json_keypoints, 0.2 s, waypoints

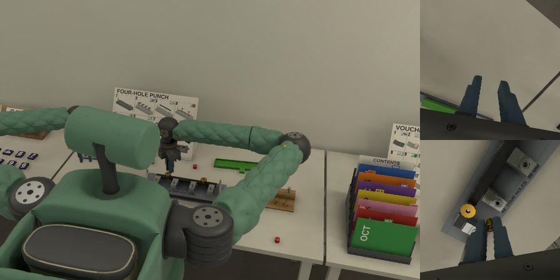R 670 51 130, -1 0 -100, -69 -73 1, 11. L 603 394 171, 0 0 -100, -34 94 -1, 26. Base. Camera -670 -395 1296, 79 16 -59, 21 -98 2
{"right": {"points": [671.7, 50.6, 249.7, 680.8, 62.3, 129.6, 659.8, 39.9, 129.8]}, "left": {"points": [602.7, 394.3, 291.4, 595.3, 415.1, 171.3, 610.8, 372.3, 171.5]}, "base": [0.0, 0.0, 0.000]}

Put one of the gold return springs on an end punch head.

{"right": {"points": [667.3, 96.6, 226.4, 673.1, 105.1, 106.4, 659.1, 90.8, 106.4]}, "left": {"points": [602.7, 394.2, 291.6, 595.2, 415.0, 171.4, 610.7, 372.2, 171.7]}, "base": [0.0, 0.0, 0.001]}
